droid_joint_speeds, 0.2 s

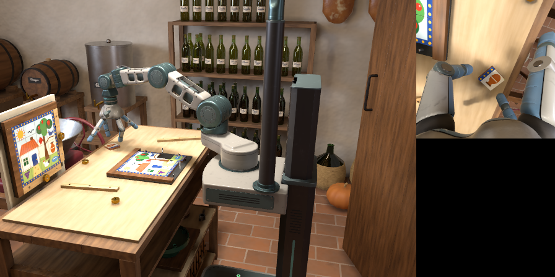R joints 41 -30 54 52 -1 74 19, 692 -206 894, -1 1 -100, 87 -49 -1, 79, tips 0 -49 157, 125 0 138, 0 49 157, -124 0 138. Torso joints 570. Base. Camera -165 1301 1510, 24 -90 -35, -97 -26 0

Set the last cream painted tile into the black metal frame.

[-0.38, 0.46, 0.37, -0.65, 0.06, 0.29, -0.02, 0.51, 0.000, 0.000, 0.000, 0.000, 0.000, 0.000, 0.000, 0.000, 0.000, 0.000, 0.000, 0.000, 0.000, 0.000, 0.000, 0.00]
